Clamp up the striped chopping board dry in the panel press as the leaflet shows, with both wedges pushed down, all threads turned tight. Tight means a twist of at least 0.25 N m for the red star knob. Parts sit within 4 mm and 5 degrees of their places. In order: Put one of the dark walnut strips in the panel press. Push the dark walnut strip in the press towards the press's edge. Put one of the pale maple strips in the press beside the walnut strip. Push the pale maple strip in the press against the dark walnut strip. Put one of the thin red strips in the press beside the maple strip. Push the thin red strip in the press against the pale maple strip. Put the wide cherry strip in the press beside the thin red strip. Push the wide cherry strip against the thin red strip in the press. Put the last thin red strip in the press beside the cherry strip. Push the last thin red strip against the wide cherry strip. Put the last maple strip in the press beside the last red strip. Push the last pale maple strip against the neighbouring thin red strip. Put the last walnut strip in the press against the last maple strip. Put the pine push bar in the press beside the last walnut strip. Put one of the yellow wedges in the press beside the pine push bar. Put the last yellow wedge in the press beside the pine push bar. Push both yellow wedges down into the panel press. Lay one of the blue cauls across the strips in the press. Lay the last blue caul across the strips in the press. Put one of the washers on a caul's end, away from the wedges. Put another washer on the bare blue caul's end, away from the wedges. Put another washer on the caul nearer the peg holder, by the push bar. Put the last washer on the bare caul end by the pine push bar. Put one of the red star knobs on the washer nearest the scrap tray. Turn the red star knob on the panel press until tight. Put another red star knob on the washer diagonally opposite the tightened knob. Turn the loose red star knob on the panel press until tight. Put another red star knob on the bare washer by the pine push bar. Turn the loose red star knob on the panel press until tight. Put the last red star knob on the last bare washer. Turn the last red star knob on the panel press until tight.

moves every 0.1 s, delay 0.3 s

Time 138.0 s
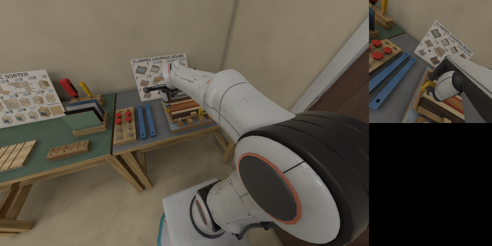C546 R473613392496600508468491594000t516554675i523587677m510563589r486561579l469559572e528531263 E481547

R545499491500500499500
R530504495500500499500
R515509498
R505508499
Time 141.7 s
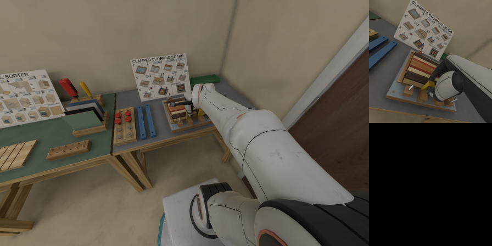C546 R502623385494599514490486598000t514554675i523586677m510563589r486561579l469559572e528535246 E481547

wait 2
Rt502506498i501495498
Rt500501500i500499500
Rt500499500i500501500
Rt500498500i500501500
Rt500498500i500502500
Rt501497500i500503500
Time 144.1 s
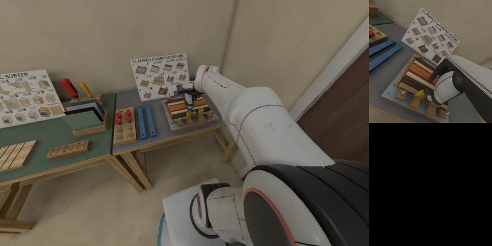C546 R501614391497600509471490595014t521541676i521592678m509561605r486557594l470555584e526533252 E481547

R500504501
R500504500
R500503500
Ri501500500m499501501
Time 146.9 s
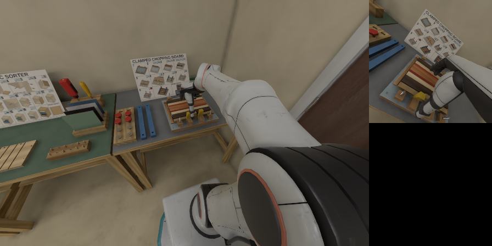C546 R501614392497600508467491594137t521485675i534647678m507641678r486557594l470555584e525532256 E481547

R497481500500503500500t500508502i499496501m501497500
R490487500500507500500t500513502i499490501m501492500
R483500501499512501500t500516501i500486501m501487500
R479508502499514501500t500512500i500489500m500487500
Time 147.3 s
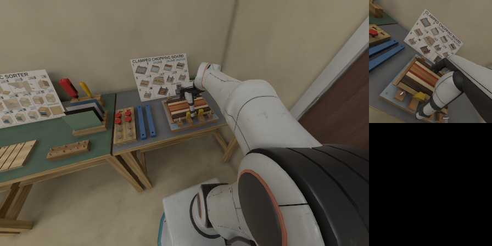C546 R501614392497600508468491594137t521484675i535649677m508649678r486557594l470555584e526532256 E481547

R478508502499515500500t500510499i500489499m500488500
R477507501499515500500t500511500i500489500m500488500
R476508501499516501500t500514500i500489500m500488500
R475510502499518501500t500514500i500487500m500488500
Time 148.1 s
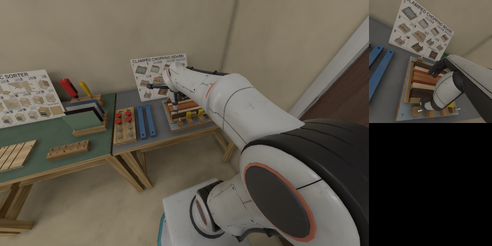C546 R484615393499600506509494599084t521516677i534620678m509622678r486557594l470555584e528531263 E481547

R474510502498518500500t500509500i500488500m500488500
R474510502498518500500t500509500i500495500m500489500
R475511502499518501500t500508500i500495500m500495500
R476511502499518501500t500503500i500497500m500496500
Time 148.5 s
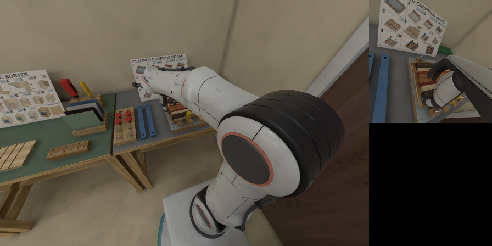C546 R474619394500600506536495593057t521527677i534604678m509606678r486557594l470555584e523531275 E481547

R476510502498518501500t500499500i500499500m500500501
R475510502498518501500t500503499i500498499m500497499r500500499l501500499
R475510502498518501500t500502500i500499500m500499500r500500499l501500500
R476510502498518501500t500504499i500497499m500497499
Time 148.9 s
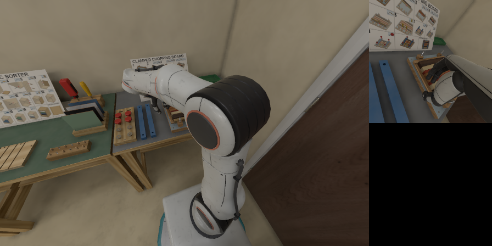C546 R463623395501600505561496579039t521536677i534596678m509596678r486557594l470555584e511533287 E481547

R477510502498518501500t501508498i499495499m500496499r500500496l500501497
R476510502498517501500t500500501i500501500m500501500r500500501l500500501
R477509502499516501500t500498501i500502501r500500501l500500501
R480510502499515501500
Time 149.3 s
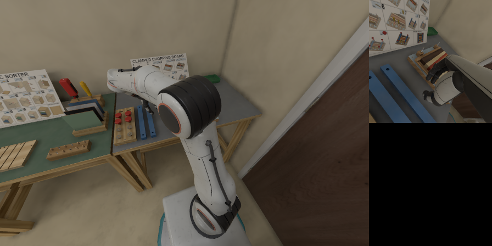C546 R452628396501600502581498559035t521538676i534594678m509594678r486557593l470555584e498540299 E481547

R488511501499510501500
R494512500499505501500t500499500
R499507499
hold
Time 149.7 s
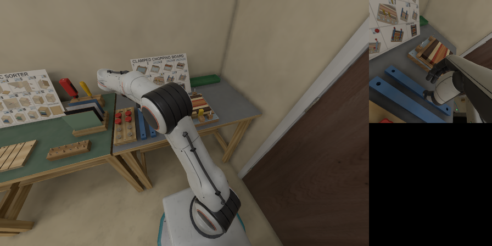C546 R442631396501600501592499539034t521539677i533595678m509595677r486557594l470556584e486549309 E481547

hold
hold
hold
hold
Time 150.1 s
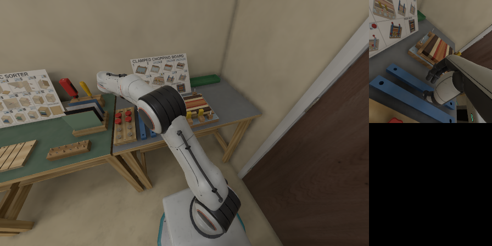C546 R440636397500600500595500532036t521538676i533595678m509595678r486557594l470556584e483552311 E481547

hold
R502499499
hold
hold
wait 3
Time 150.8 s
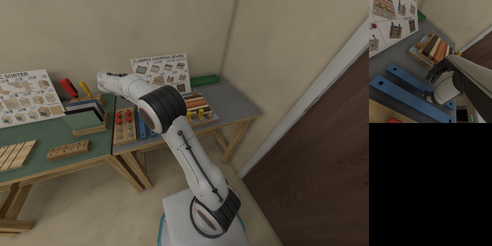C546 R440635396500600500595500532036t521538677i533595678m509595678r486557594l470556584e484551311 E481547

hold
R501506499
R501514499
R501516499
R501512499t500503500i500497500m500498500
R501506499t500505500i500495500m500492500
R501503499i500495500m500496500
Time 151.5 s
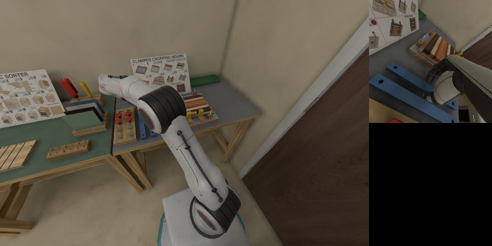C546 R440639396500600500595500532036t521538676i533595678m509595678r486557594l470556584e483552311 E481547

Rt500499500i500495500m500496500
Rt500501500i500499500m500499500
Rt501515496i499493498m500493498r500500498l500500498
Rt503531490i498487495m499487494r500500496l501500496
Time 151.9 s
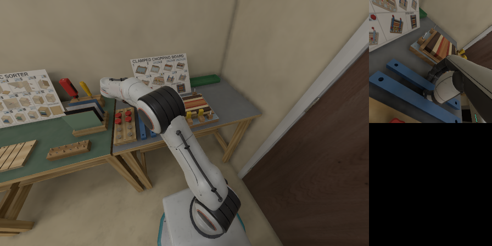C546 R440643396500600500595500532028t521541677i533591678m509590678r486557594l470556584e483553312 E481547

R501497500t504541484i497482493m499482492r500500496
R502490500t504539485i497482493r500500496l501501496
R502482500i497481493m499481492r500500496l501501496
R501474499r500500496
R501470499r500501496l500501497
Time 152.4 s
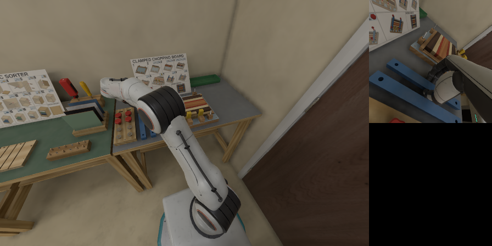C546 R440643396500600500595500532024t521543676i533589678m509589677r486557591l470556582e483553312 E481547

R501475499r500501496l500501497
R501483499
R501491499r499501497l500501497
hold
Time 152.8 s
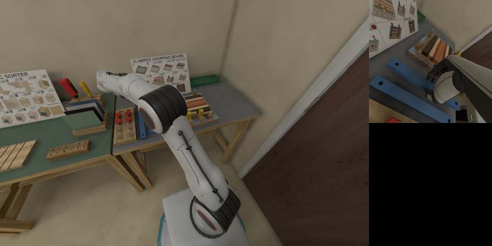C546 R440633396500600500595500532024t521544676i533589678m509588677r486557585l470557577e484551310 E481547

Rr499502498l500501498
hold
B501499500
Rr500502498 B504491500
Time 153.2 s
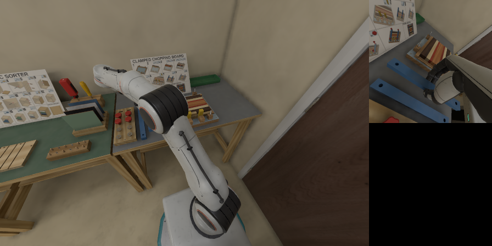C546 R440628396500600500595500532024t521544676i533589678m509588677r486558581l469559573e485550310 E481547

B508477500
B513464500
B515459500
R501499500 B514463500
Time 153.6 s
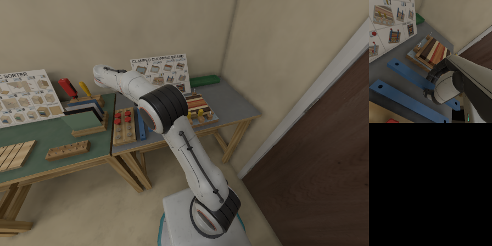C546 R440629396500600501595500532024t521544676i533589678m509588677r486560580l469559572e484550310 E481547

B509475500
B504490500
hold
hold
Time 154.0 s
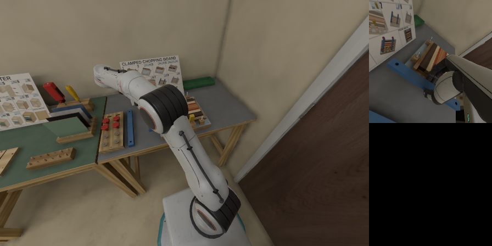C546 R440629396500600500595500532024t521544676i533589678m509588677r486561579l469559572e483551308 E481547

hold
hold
R502487499
R502474499
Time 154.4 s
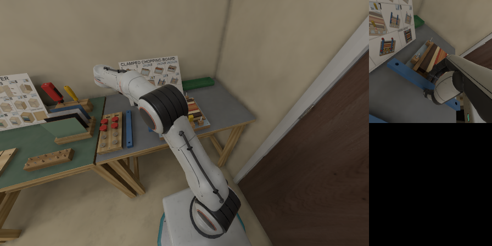C546 R440629396500600500595500532024t521544676i533589678m509588677r486561579l469559572e485550310 E481547

R506461500
R514459503
R531470506
R546485509
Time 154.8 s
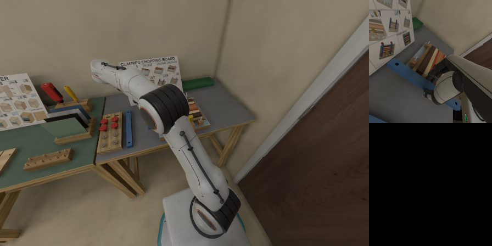C546 R440621396500600500595500532024t521544676i533589678m509588677r486561579l469559572e485550309 E481547

R553496510
R554499510
R554500510
R553500511t503538486i498481494
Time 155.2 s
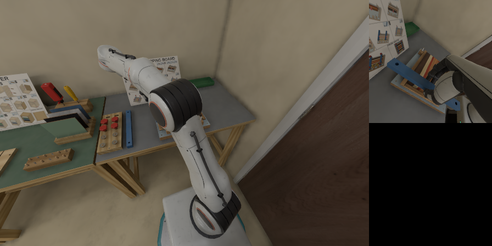C546 R454611399499600500595501533024t521544676i533589678m509588677r486561579l469559572e492545307 E481547

R553501511
R553501510
R554500510
R554500510t502536486i498482494m499482492
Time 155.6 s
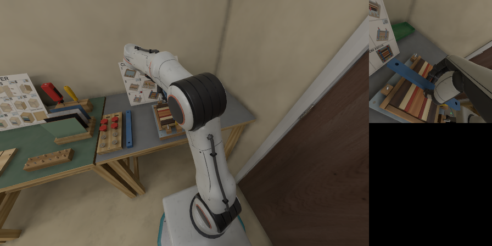C546 R477612404499600500595501533024t521544676i533589678m509588677r486561579l469559572e503539303 E481547

R551501509t502535487
R545502508
R531505506501500498500
R516509503t503534487i497484494m499483492
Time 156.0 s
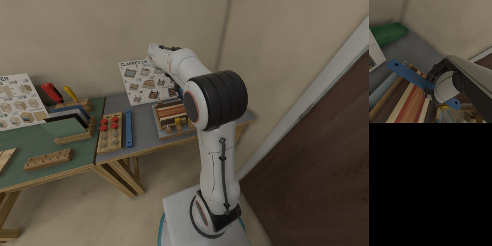C546 R500613409499600499595501533024t521544676i534589678m509589678r486561579l469559572e511537300 E481547

R506507501t503533488
hold
Rt503535487i498483494m500482492
Rt503536486i498482494
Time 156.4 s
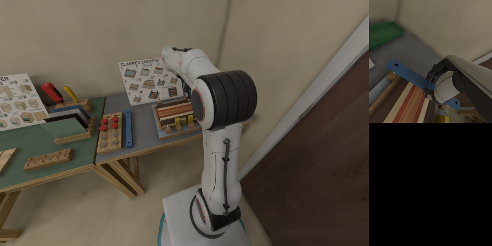C546 R511616412500600500595500533024t521544676i533589678m508589678r486561579l469559572e515536299 E481547

hold
hold
R499499498
hold
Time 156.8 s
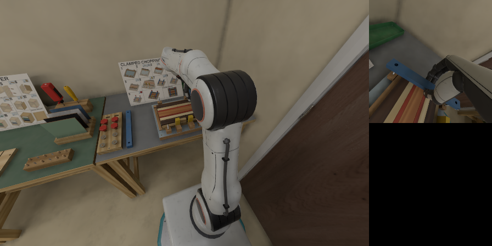C546 R511616412500600500595500533024t521544676i533589678m509589677r486561579l469559572e515536299 E481547

hold
hold
hold
hold
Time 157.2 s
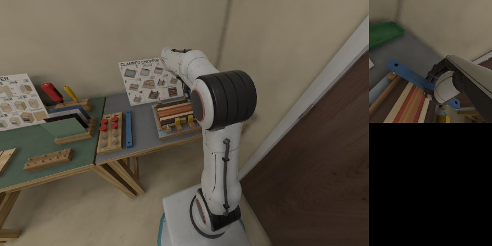C546 R511616411500600500595499533024t521544676i533589678m509589677r486561579l469559572e515536299 E481547

hold
R500500499
R500502498
R500504498
R500505498501501501500
R500505498
R501504499500500500500
R501504500
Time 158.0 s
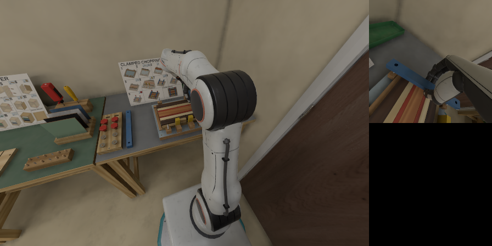C546 R510618411500600500595500532024t521544676i533589678m509589677r486561579l469559572e515536299 E481547

R501505499t503535487i498483494
R501505499
R501504499
R500504499
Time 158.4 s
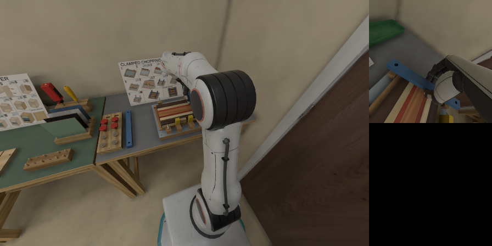C546 R510620411500600501595500532024t521544676i533589678m509589677r486561579l469559572e515536300 E481547

R500504499
R500505499
R501505499
R501504499
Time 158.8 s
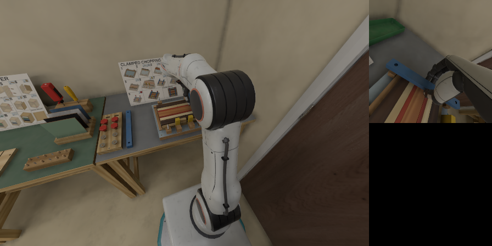C546 R510623411500600501595500532024t521544676i534589678m509589677r486561579l469559572e515536300 E481547

R500504499
R500504499
R500505499
R501505499
